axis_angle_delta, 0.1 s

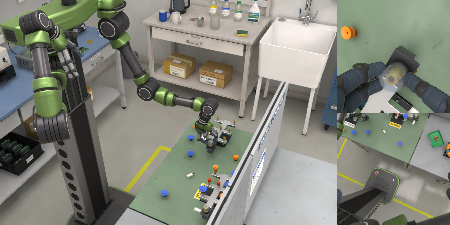R 234 -232 1604, 32 22 -92, 47 -88 -5, 126, tips 0 -75 146, 12 74 147, -12 74 147. L 598 262 952, 31 14 -94, -85 -39 -34, 21, tips 0 20 144, 12 -18 145, -12 -18 146. Base. Camera 1125 -1133 2285, -39 70 -61, 88 47 -3

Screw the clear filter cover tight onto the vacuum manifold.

right position: 0.0 0.1 0.0; rotation: -0.98 0.19 0.00 0.1
left position: -0.1 0.3 0.0; rotation: 0.00 0.00 -1.00 36.5; gripper: 0.7; thumb: 0.0 -1.5 -0.5; index: 0.0 1.0 -0.3; middle: 0.0 1.2 -0.4
base: 0.0 0.0 0.0
